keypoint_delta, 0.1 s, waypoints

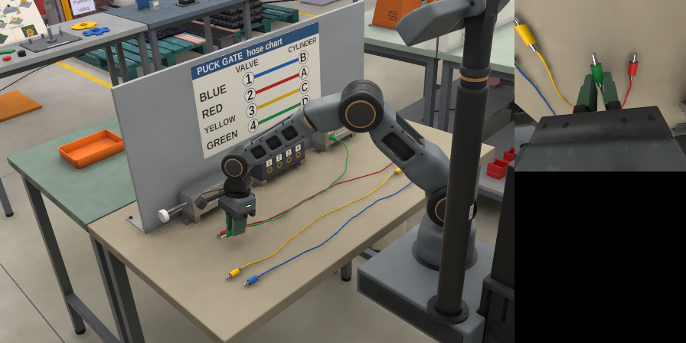R -131 858 1198, -13 99 -10, -61 0 79, 14. Base. Camera 911, -4 50 87, 100 9 0

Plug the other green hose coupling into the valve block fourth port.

R555466557482500518509500501 B500500500
